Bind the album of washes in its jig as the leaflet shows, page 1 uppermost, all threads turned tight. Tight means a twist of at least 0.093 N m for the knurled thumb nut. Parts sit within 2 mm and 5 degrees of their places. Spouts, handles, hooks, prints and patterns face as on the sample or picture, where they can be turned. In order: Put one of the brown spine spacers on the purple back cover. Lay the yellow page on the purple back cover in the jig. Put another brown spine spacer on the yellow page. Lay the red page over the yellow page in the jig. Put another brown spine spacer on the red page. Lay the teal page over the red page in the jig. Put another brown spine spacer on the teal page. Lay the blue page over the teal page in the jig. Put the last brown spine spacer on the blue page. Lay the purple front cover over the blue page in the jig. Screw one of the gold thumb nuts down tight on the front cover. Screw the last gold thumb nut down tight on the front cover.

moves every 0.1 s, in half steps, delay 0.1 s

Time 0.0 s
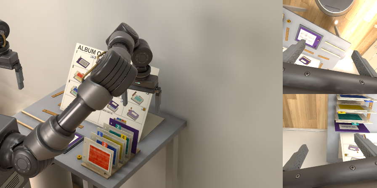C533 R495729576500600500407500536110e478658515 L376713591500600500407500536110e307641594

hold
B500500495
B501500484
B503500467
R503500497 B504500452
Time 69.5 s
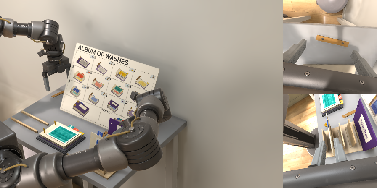C533 R472750565433568529558524578020e495693480 L400775688500600499573501568106e345689662

hold
hold
hold
hold
R497508499 L500508500
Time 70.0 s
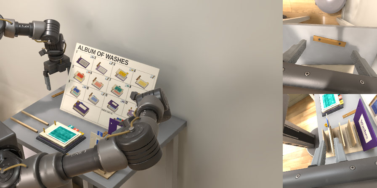C533 R472750565433568529558524578020e495693480 L401775689500600500574500568106e346689662

R495518498 L500516500
R490534495 L500532500
R485548495 L500540500
R483558494 L499544498e498536516
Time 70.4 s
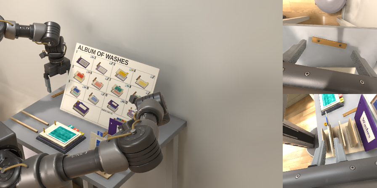C533 R471754564433568529558524578020e495695479 L401779689500600500574500568106e346691663

R483556494 L499538498e497532514
R485544495 L498526501e500526511
R490530495 L500514500e501512504
hold
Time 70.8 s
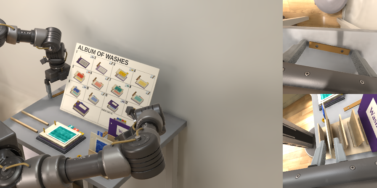C533 R468765564433568529558524578020e497700479 L401786689500600500573500568106e346697665

hold
R500500500 L500500500
R500500500500500500480 L500500500500500500486
hold
R500500500
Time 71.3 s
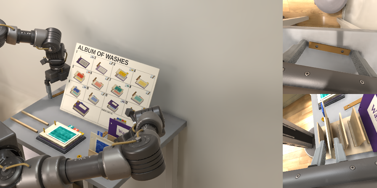C533 R467766563433568529558524578020e497701479 L401786689500600500573500568106e346698666

hold
hold
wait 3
R501488504 L500490500
R505474507 L500478500
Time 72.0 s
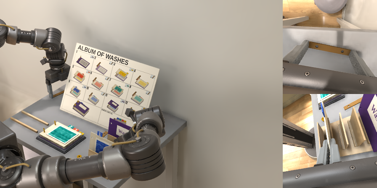C533 R467766563433568529558524578004e497701479 L401786689500600500574500568096e346698666

R509448512 L499456496
R512426515 L496444489
R514402520 L488440468500498500500
R513390523500502500500 L481450445500496500500
